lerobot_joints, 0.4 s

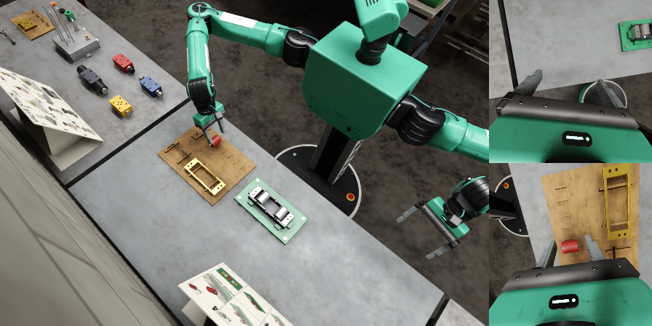R joints 88 72 -88 123 -79 76 -41, 467 -288 88, 1 31 -95, 100 0 1, 58. L joints 99 113 -78 140 -83 75 11, 359 438 196, 49 -15 -86, -31 -95 -1, 110. Torso joints 597. Base. Camera 917 256 1084, -38 -33 -86, -69 72 2
{"right_j1.pos": 88.0, "right_j2.pos": 72.3, "right_j3.pos": -88.0, "right_j4.pos": 122.5, "right_j5.pos": -79.1, "right_j6.pos": 76.0, "right_j7.pos": -41.1, "right_grip.pos": 52, "left_j1.pos": 98.9, "left_j2.pos": 112.5, "left_j3.pos": -77.8, "left_j4.pos": 140.3, "left_j5.pos": -82.5, "left_j6.pos": 75.3, "left_j7.pos": 11.2, "left_grip.pos": 100, "t1.pos": 597.0, "forward.pos": 0.0, "left.pos": 0.0, "turn_left.pos": 0.0}

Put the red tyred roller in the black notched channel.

{"right_j1.pos": 85.1, "right_j2.pos": 77.2, "right_j3.pos": -88.5, "right_j4.pos": 121.7, "right_j5.pos": -79.8, "right_j6.pos": 74.9, "right_j7.pos": -47.4, "right_grip.pos": 52, "left_j1.pos": 98.8, "left_j2.pos": 112.5, "left_j3.pos": -77.9, "left_j4.pos": 140.3, "left_j5.pos": -82.6, "left_j6.pos": 75.3, "left_j7.pos": 11.3, "left_grip.pos": 100, "t1.pos": 597.1, "forward.pos": 0.0, "left.pos": 0.0, "turn_left.pos": 0.0}
